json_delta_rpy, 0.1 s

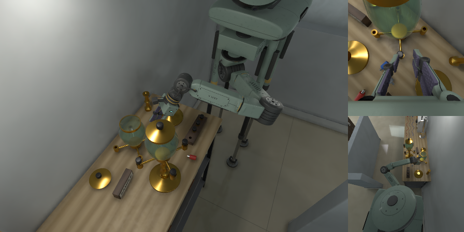R 701 -131 110, 43 -32 -85, -60 -80 0, 34. Base. Camera 1170 336 922, -52 -40 -76, -60 80 -1

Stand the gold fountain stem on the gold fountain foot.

{"arm": {"position": {"x": -11.2, "y": -16.8, "z": 11.7}, "rotation": {"roll": 0.0, "pitch": 0.0, "yaw": -4.6}, "grip": 0.55}}
